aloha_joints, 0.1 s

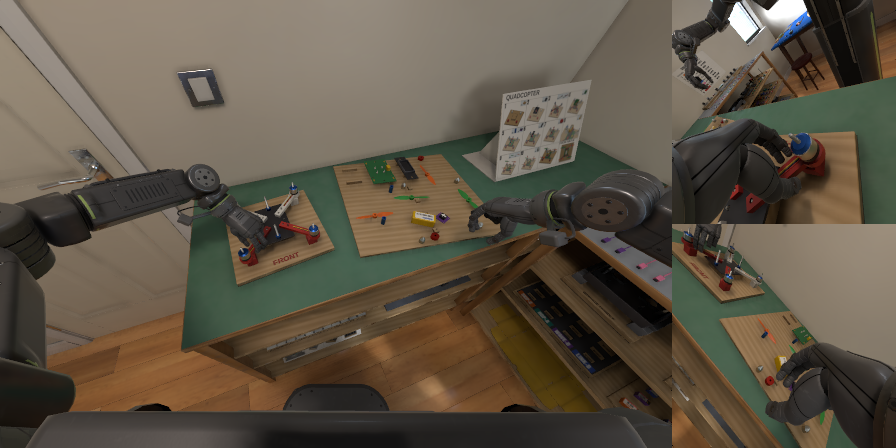R joints 120 92 -121 125 86 -52 5, 431 -323 173, 0 0 -100, 87 50 0, 27, tips 13 19 105, 20 59 105, 5 59 105, -8 34 55, -18 32 50. L joints 86 52 -106 84 130 -70 -94, 475 227 59, -3 0 -100, 39 92 -2, 26, tips 12 -20 104, 20 -58 105, 5 -59 105, -8 -34 53, -18 -33 48. Torso joints 757. Base. Head 0 50. Camera 131 0 563, 64 0 -77, 0 -100 0
[1.496, 0.905, -1.854, 1.461, 2.267, -1.219, -1.645, 0.32, 0.012, -0.020, 0.104, 0.020, -0.058, 0.105, 0.005, -0.059, 0.105, -0.008, -0.034, 0.053, -0.018, -0.033, 0.048, 2.092, 1.601, -2.109, 2.179, 1.501, -0.916, 0.079, 0.34, 0.013, 0.019, 0.105, 0.020, 0.059, 0.105, 0.005, 0.059, 0.105, -0.008, 0.034, 0.055, -0.018, 0.032, 0.050, 0.757, 0.000, 0.000, 0.000, 0.002, 0.871]

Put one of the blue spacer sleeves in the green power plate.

[1.550, 0.930, -1.831, 1.501, 2.270, -1.266, -1.592, 0.33, 0.012, -0.020, 0.104, 0.020, -0.058, 0.105, 0.006, -0.059, 0.105, -0.008, -0.034, 0.055, -0.017, -0.033, 0.049, 2.092, 1.602, -2.109, 2.180, 1.501, -0.916, 0.079, 0.33, 0.013, 0.019, 0.105, 0.020, 0.059, 0.105, 0.005, 0.059, 0.106, -0.008, 0.034, 0.055, -0.018, 0.032, 0.050, 0.757, 0.000, 0.000, 0.000, 0.001, 0.871]
